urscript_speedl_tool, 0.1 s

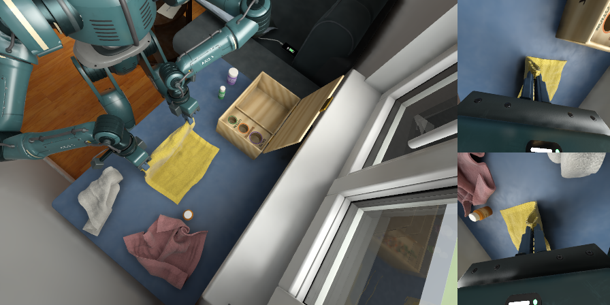R -164 721 189, 24 96 -17, -76 29 58, 4. L -29 726 374, 23 96 -16, 76 -28 -58, 4. Base. Camera 1576, 16 93 33, 99 -17 0

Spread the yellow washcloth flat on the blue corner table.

speedl(in_tool([-0.001, 0.131, 0.061, -0.22, -0.01, 0.00]), a=5) # right
rq_move(255) # right
speedl(in_tool([0.000, -0.143, 0.067, 0.23, 0.01, 0.00]), a=5) # left
rq_move(255) # left
set_base([0.000, 0.000, 0.00])
